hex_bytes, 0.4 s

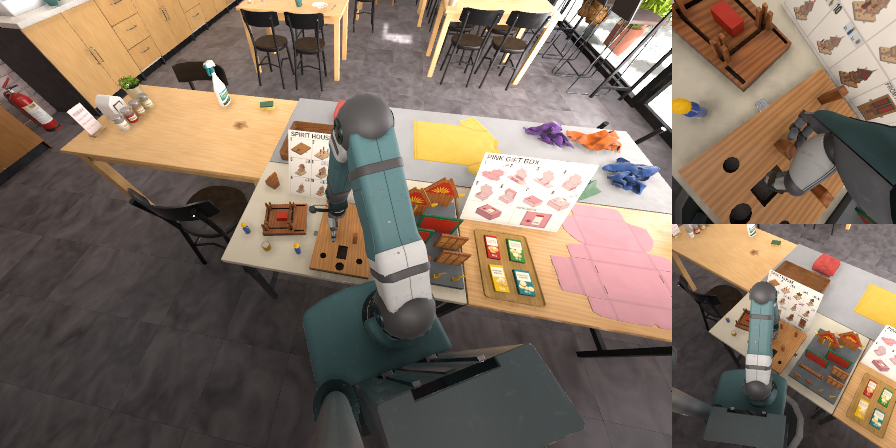R -10 802 443, 0 79 -61, 0 61 79, 42, tips 15 22 124, 24 78 95, 4 80 101. Base. Head -17 58. Camera 864, 0 85 53, 100 0 0

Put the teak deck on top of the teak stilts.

7F77116B6800800800906800800800800800800800800800800800800800800
